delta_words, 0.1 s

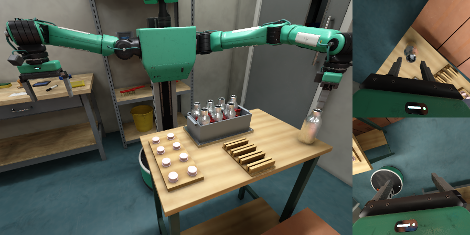R -469 209 584, 0 100 0, -96 0 -28, 110. L 554 280 599, 0 100 0, -63 0 -78, 52. Base. Camera 466, -2 48 88, 100 4 0

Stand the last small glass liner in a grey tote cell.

R right 0 L down 17 near 1 B500500500
